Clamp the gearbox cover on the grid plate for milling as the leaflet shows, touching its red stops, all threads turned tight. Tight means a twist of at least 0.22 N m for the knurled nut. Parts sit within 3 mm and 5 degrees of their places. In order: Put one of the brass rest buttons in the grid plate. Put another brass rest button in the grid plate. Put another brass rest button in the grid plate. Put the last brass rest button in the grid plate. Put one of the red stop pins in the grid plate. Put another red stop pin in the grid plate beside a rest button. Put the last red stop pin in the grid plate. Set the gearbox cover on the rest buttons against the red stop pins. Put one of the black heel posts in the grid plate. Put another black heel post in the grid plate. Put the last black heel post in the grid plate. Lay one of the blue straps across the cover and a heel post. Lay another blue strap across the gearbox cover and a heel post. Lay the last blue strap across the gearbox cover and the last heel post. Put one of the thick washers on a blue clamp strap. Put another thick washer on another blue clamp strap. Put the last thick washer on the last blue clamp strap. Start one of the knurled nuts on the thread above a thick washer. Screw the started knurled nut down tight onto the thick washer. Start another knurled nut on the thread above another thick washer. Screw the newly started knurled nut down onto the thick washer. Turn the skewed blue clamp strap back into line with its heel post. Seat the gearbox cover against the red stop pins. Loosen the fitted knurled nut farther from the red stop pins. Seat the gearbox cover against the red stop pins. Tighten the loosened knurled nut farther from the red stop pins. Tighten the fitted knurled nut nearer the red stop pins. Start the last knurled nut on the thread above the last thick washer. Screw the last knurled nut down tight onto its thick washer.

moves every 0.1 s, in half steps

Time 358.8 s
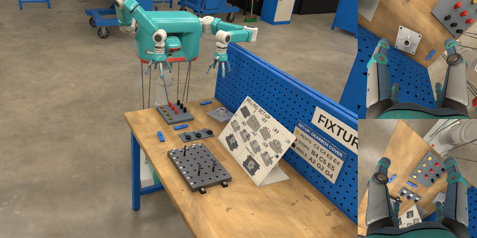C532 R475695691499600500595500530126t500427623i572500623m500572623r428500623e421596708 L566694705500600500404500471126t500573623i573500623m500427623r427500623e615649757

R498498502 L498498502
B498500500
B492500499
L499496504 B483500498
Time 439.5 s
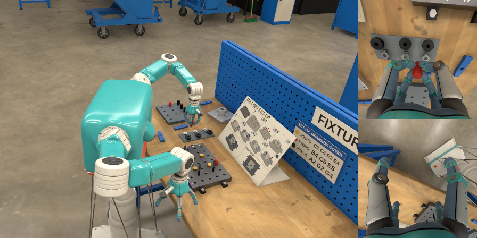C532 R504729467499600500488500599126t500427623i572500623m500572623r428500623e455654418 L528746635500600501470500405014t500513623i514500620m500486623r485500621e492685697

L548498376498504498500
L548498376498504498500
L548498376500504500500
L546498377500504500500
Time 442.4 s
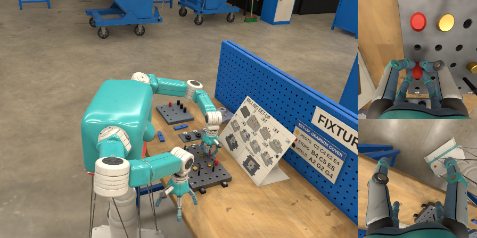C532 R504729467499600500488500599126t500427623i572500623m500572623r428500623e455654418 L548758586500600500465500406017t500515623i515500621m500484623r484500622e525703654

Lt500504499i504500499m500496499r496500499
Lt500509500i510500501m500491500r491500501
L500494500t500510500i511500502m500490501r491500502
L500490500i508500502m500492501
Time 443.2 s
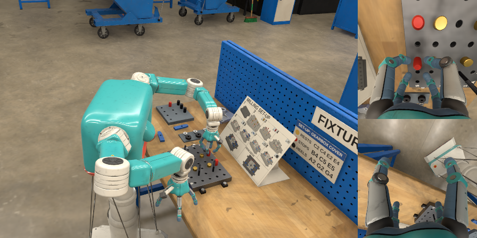C532 R504729467499600500488500599126t500427623i572500623m500572623r428500623e455654418 L548751586500600500465500406040t500527623i526500623m500473623r474500623e525699655

L477456552
L466466584
L457482606
L451492616
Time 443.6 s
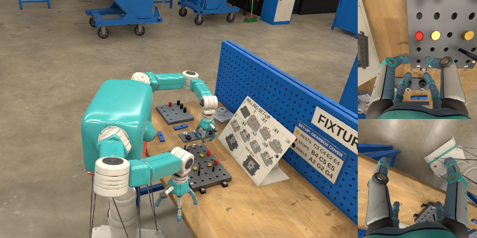C532 R504729467499600500488500599126t500427623i572500623m500572623r428500623e455654418 L541744603501600500465500406040t500527623i527500623m500473623r473500623e518694671

L449496618
L451496618
L451498618
L449498618
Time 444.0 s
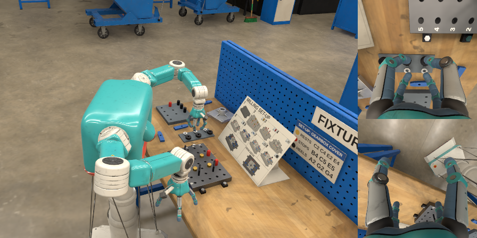C532 R504729467499600500488500599126t500427623i572500623m500572623r428500623e455654418 L531744628501600500465500406040t500527623i527500623m500473623r473500623e498688693

L449498618
L452498620
L452498620
L452496620
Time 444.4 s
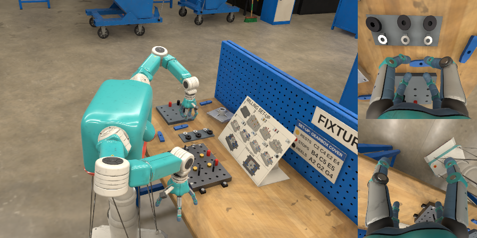C532 R504729467499600500488500599126t500427623i572500623m500572623r428500623e455654418 L520744654500600500465500406040t500527623i527500623m500473623r473500623e471672704

L450496620
L450496620
L450498620502502500500e424430474
L450498620
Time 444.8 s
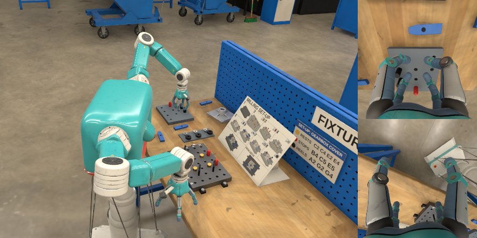C532 R504729467499600500488500599126t500427623i572500623m500572623r428500623e455654418 L509744679500600500465500406040t500527623i527500623m500473623r473500623e451653700

L452498620
L450500620
L454510611
L459520598
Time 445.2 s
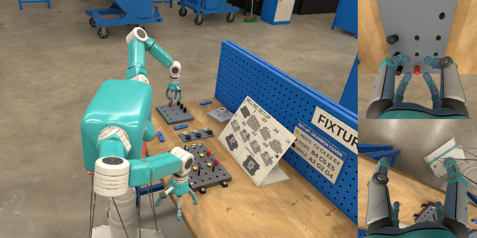C532 R504729467499600500488500599126t500427623i572500623m500572623r428500623e455654418 L500745702501600500465500406040t500527623i527500623m500473623r473500623e442647696

L471528568
L484528537
L493518514
hold
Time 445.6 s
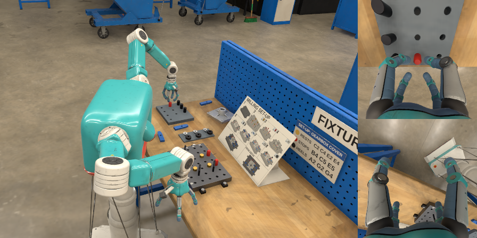C532 R504729467499600500488500599126t500427623i572500623m500572623r428500623e455654418 L494751714501600500465500406040t500527623i527500623m500473623r473500623e444649697

hold
hold
hold
L500508498t500496500i495500500m500505500r504500500
L501520496t500495500m500506500
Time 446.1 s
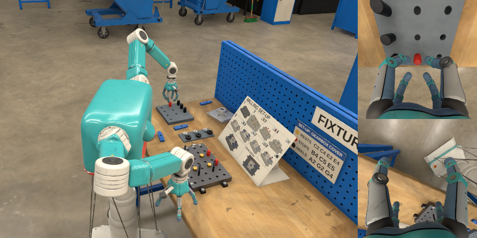C532 R504729467499600500488500599126t500427623i572500623m500572623r428500623e455654418 L494752714500600500465500406039t500526623i527500623m500474623r473500623e444649698

L501532496i494500500r504500500
L502536498t500499500i498500499m500502499r501500500
L500530500t500496498i492500497m500507497r507500498
L498520500t500498500i499500500m500501500r503500500
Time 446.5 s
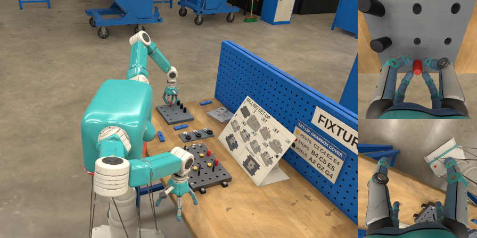C532 R504729467499600500488500599126t500427623i572500623m500572623r428500623e455654418 L495759714500600500465500406029t500522623i521500623m500479623r477500623e447653700

L498510500t500497499i495500499m500505499r504500499
Lt500495498i492500497m500508497r507500497
L500498500t500501501i502500501m500498501r499500501
hold
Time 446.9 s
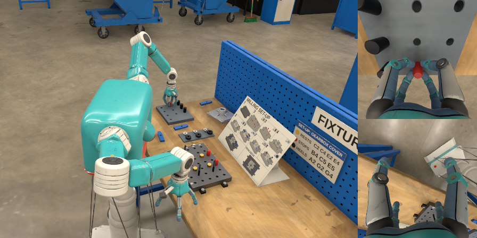C532 R504729467499600500488500599126t500427623i572500623m500572623r428500623e455654418 L495760714500600500465500406019t500518621i516500621m500485621r483500621e448653700

Lt500502502i505500502m500495502r497500502
Lt500496501i502500501m500498501r503500501
Lt500495500
Lt500494500r505500500
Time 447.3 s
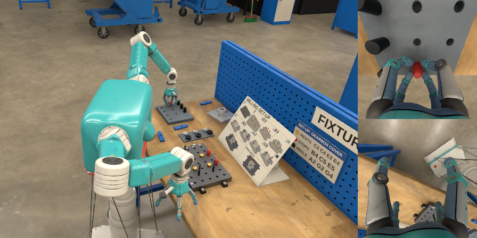C532 R504729467499600500488500599126t500427623i572500623m500572623r428500623e455654418 L495760714500600500465500406025t500518623i520500623m500480623r481500623e448653700

Lt500494500r505500500
Lt500494500r505500500
Lt500500499r506500500
Lt500496497i494500498m500505498r505500497
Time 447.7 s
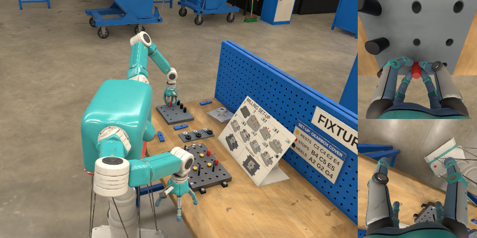C532 R504729467499600500488500599126t500427623i572500623m500572623r428500623e455654418 L495760713500600500465500406020t500513624i520500623m500480623r486500624e448653700

Lt500492495i488500495m500512495r511500493
Lt500490495i487500494m500513494r512500492
Lr510500494
Li491500496m500509496
Lt500491496i490500495m500511495r511500494
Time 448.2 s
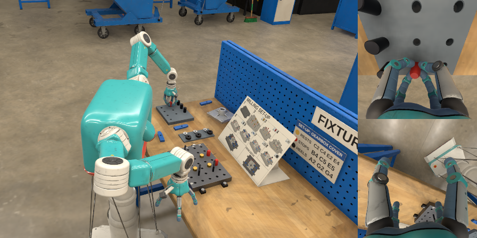C532 R504729467499600500488500599126t500427623i572500623m500572623r428500623e455654418 L495760714500600500465500406015t500512622i516500622m500484622r488500622e448653700

Lt500490495i488500494m500512494r513500493
Li487500494m500513494r514500493
hold
L500492500
L500486500i487500493m500513493
L502472500t500492496i490501495m500510495r510501495
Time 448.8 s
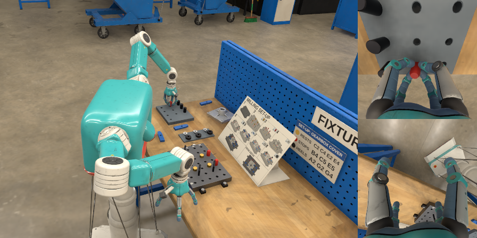C532 R504729467499600500488500599126t500427623i572500623m500572623r428500623e455654418 L495759714500600500465500406015t500512623i516500622m500484622r488500622e448653700

L501458496t500493497i492501496m500509496r508501496
L508450473i492501496r508501496
L516450445500498500500i491501496r509501496
L526458416500494502500t500492496i490501495m500510495r510501495e490490494
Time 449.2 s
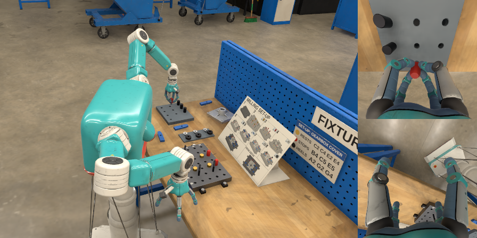C532 R504729467499600500488500599126t500427623i572500623m500572623r428500623e455654418 L497750708501600500465501406015t500512623i516500622m500484622r488500622e444648697

L533470394500492500500t500491495i488501494m500512494r512501493
L537482385498494500500t500490494i487501493m500513493r513501492
L536492381498492500500i487501493m500514493r513501492
L536498381500492500500i487501493r513501493
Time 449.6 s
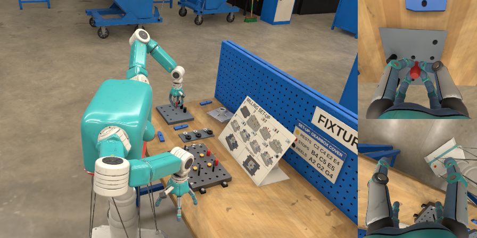C532 R504729467499600500488500599126t500427623i572500623m500572623r428500623e455654418 L503746687500600500469500405014t500511622i516500622m500484622r488500622e448651699

L536498381500492500500i487501493r513501493
L538498380498492500500i487501493r513501493
L536498381498490500500
L536498379498490498500
